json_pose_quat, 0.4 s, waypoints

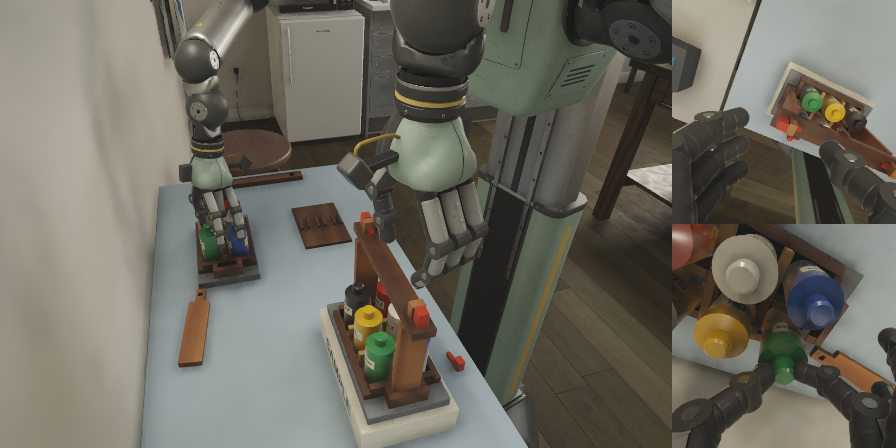R 541 -249 119, 18 9 -98, -26 96 4, 11, tips 0 -15 144, 23 78 145, 0 14 146, -23 78 145. L 454 264 364, 0 0 -100, 9 -100 0, 54, tips 0 37 145, 23 -35 147, 0 -35 147, -23 -35 147. Base. Camera 717 552 657, -42 -71 -57, -86 51 0
{"right": {"position": [0.541, -0.249, 0.119], "rotation": [0.093, -0.131, 0.987, 0.031], "gripper": 0.011, "thumb": [0.000, -0.015, 0.144], "index": [0.023, 0.078, 0.145], "middle": [0.000, 0.014, 0.146], "ring": [-0.023, 0.078, 0.145]}, "left": {"position": [0.454, 0.264, 0.364], "rotation": [0.002, -0.999, -0.043, -0.002], "gripper": 0.054, "thumb": [0.000, 0.037, 0.145], "index": [0.023, -0.035, 0.147], "middle": [0.000, -0.035, 0.147], "ring": [-0.023, -0.035, 0.147]}, "base": [0.000, 0.000, 0.000]}

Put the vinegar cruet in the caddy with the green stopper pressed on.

{"right": {"position": [0.540, -0.248, 0.112], "gripper": 0.004, "thumb": [0.000, -0.015, 0.143], "middle": [0.000, 0.012, 0.145]}, "left": {"index": [0.023, -0.035, 0.146], "middle": [0.000, -0.035, 0.146], "ring": [-0.023, -0.035, 0.146]}}
